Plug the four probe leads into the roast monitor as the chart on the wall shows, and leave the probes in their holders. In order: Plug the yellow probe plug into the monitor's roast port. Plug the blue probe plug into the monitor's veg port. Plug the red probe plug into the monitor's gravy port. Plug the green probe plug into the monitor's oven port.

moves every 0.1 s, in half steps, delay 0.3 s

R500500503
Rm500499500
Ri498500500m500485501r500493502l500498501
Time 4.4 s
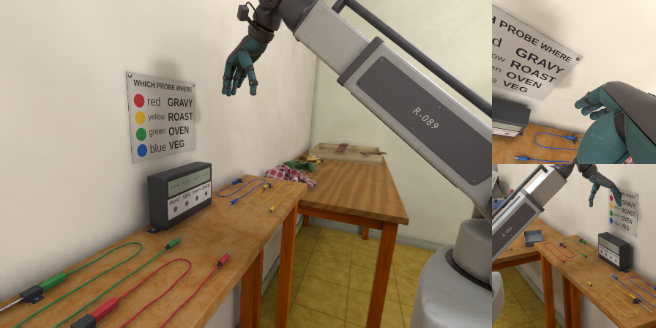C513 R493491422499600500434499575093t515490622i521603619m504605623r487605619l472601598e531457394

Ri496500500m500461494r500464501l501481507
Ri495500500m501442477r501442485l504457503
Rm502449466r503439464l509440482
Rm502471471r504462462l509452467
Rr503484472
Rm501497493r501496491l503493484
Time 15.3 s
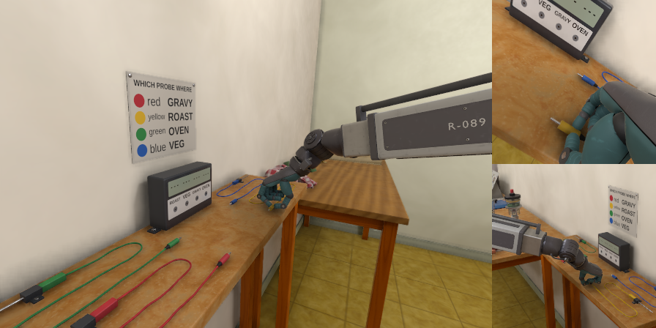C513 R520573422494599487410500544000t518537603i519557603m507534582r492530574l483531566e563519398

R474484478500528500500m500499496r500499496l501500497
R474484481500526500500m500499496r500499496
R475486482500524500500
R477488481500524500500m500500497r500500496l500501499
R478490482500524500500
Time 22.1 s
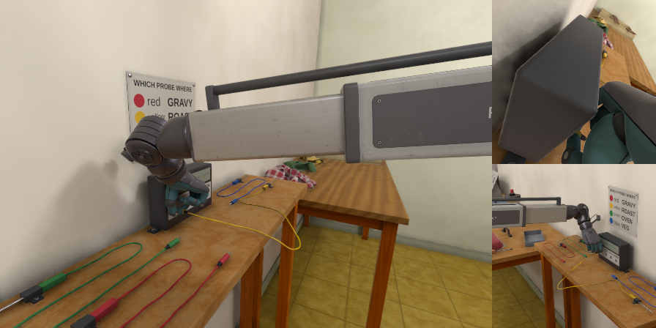C513 R462567390488599507551500586000t517538604i520555603m507533570r492529564l483531557e481514353

hold
R501500501
hold
Rt502519486
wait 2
R497500503
R495500506
hold
R494502503
R494502503
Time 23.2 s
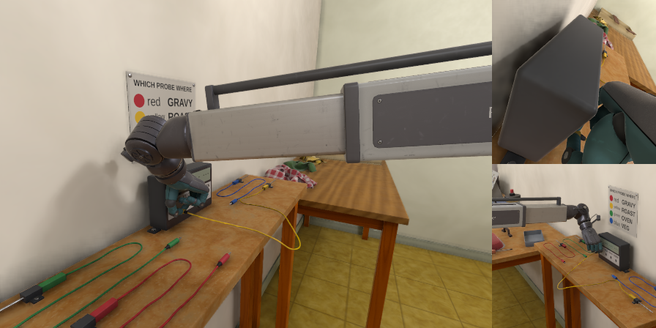C513 R462567390488599507551500586000t516538604i520555603m507533570r492529564l483531557e481514353

hold
Rt503515491i503486490
R497502503t501505497i501495497r500500499l501500500
R500502503t500499500i500501500r500499500l500500499
R501502501r499500500l500500501
Rt500499500r500501500l500500501
Rt500499499i500501500r500501500
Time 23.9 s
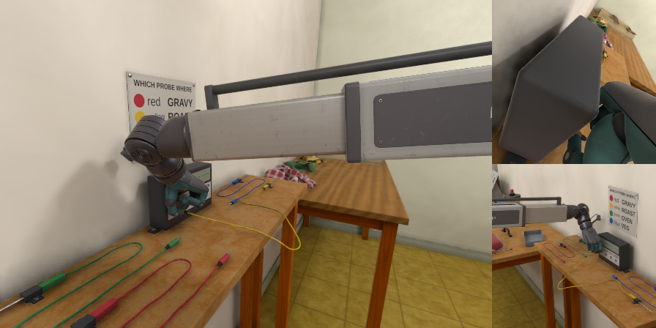C513 R462566390488599507551500586000t515538604i519556604m507533570r492529564l483531556e481514353

Rt500497500i500502501
Rt500493500i499508502m500500505r500500503l500500504
R501498501t501490500i498511502m500501510r500501505l500500506
R510484504500498500500t502495500i498508501m499502511r500501506l500501509
R521472506500492500500t502499500i499502500m499503510l500501505
R533472517500482500500m500501503r499501503l501500505
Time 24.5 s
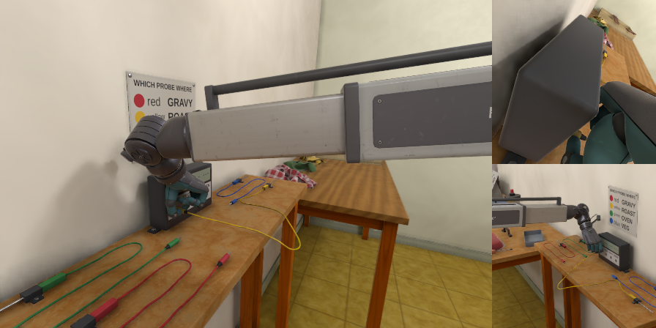C513 R462567390488599507551500586000t515533604i519560604m507533571r492529566l482531558e481514353

R542480528500472500500m500501503r499501503l500500505
R545486537500464500500m500501503r499501503l500501505
R545488542500460500500r500501503
R544490544500460500500m500501503r500500502
R544492547499460501500r500500502l501501502
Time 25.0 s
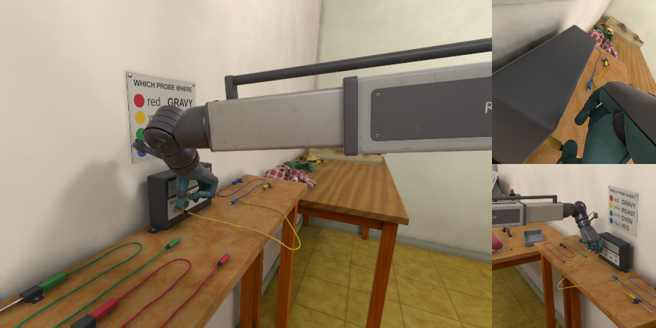C513 R468562393488599506540500592007t517529604i518567605m507535583r492531574l482531567e490510354

R541494547499462501500
R538498547500462500500
R534500546500464500500
R530500544500464500500
R525502543500466500500
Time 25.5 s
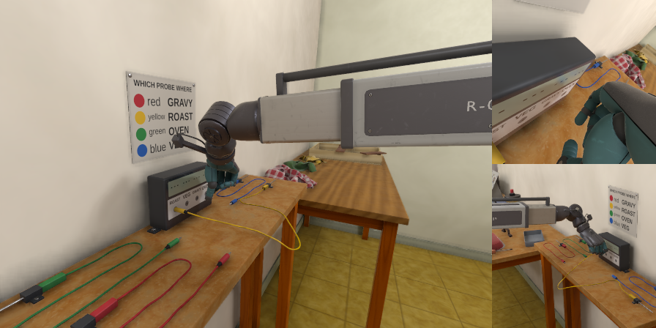C513 R479559403486599500506500600008t517529604i518567605m507536587r491531578l482532570e511507364

R524504542500468500500
R521506542500470500500
R517508540499472501500
R514508538499472501500
R514508538500472500500
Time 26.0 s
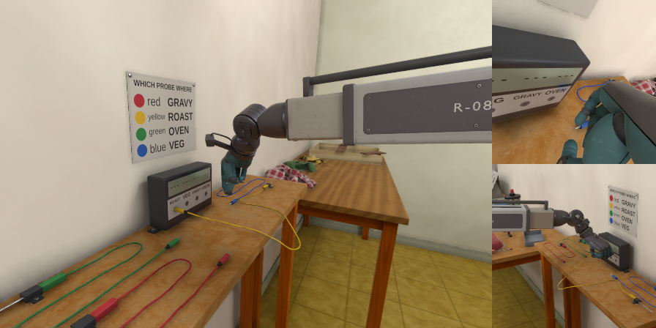C513 R487559414487599496474500597008t517529604i518567605m507536587r491532579l482532570e524507376

R511510538500474500500
R511510538500474500500
R511510538500474500500
R511512538500474500500
R511514538499474501500
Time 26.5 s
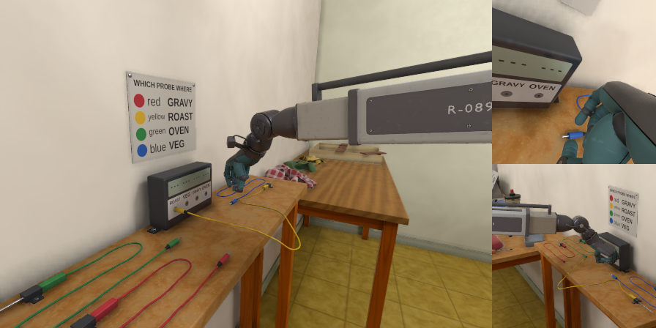C513 R490561424488599493451500587008t517529604i518567605m507536587r491532579l482532570e532509388

R510516536499474501500
R508524527500480500500
R505530518500488500500
R503522508500494500500
hold
